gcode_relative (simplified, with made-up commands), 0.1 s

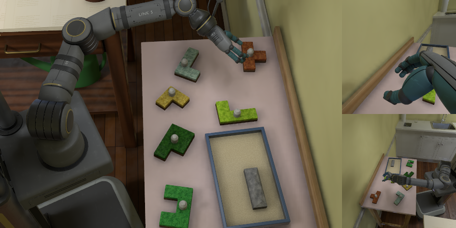R 649 -9 171, 75 -20 -64, -26 -96 -1, 41, tips 13 12 104, 18 66 105, 4 67 105. Base. Camera 64 -725 1215, 24 49 -84, 89 -45 -1

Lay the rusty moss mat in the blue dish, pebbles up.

G91 G1 X17.8 Y12.1 Z-10.6 A0.0 B1.6 C4.9 S41.5
